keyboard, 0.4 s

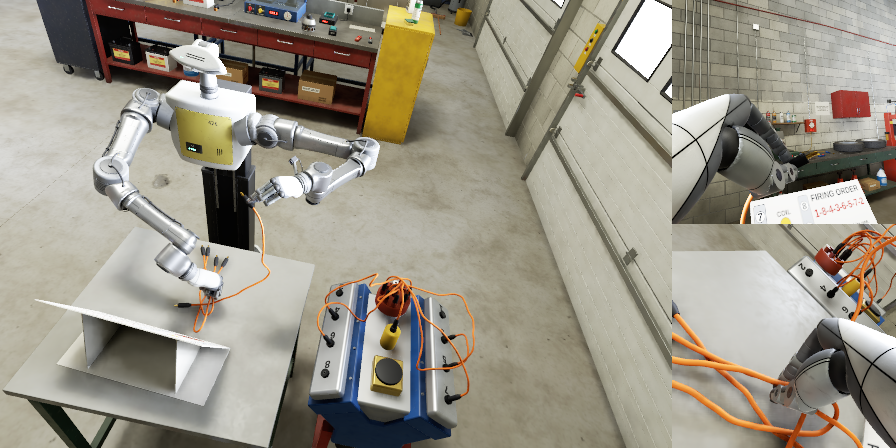R -274 1171 861, 0 100 0, 100 0 10, 0, tips 17 43 135, 18 54 135, 7 49 67, -11 47 60. L -138 739 887, -80 50 -34, 14 70 70, 0, tips 17 -41 133, 18 -61 134, 7 -48 68, -11 -46 61. Base. Camera 1200, 10 66 74, 99 -14 0

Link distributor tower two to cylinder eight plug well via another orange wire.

R> a21 r21 w1
